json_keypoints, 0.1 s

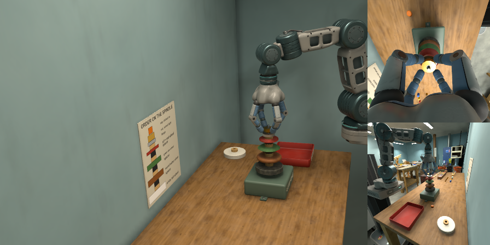R 514 170 241, 1 0 -100, -66 75 0, 38, tips 0 -28 156, 29 0 156, 0 29 156, -29 0 157. Base. Camera 217 1485 724, 41 -86 -32, -91 -41 -8
{"arm": {"points": [512.3, 169.8, 361.0, 532.9, 148.4, 241.1, 494.2, 192.1, 240.9], "thumb": [0.0, -28.2, 155.7], "index": [29.1, 0.0, 156.2], "middle": [0.0, 29.2, 156.3], "ring": [-29.5, 0.0, 156.7]}, "base": [0.0, 0.0, 0.000]}

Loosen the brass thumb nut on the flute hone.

{"arm": {"points": [512.1, 170.6, 360.9, 520.0, 139.7, 241.0, 506.9, 201.0, 240.8], "thumb": [0.0, -31.2, 157.2], "index": [31.0, 0.0, 156.9], "middle": [0.0, 30.9, 156.9], "ring": [-30.3, 0.0, 157.3]}}
